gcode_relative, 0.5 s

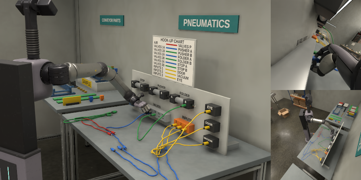R 539 -437 903, 13 -57 -81, -58 -70 41, 2, tips 12 28 90, 15 47 92, 5 38 52, -9 36 47. Base. Camera -1098 -1293 1488, 84 49 -23, 51 -86 1

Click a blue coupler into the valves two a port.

G91 G1 X5.3 Y0.1 Z-1.4 A0.0 B-0.1 C0.0 S0.1
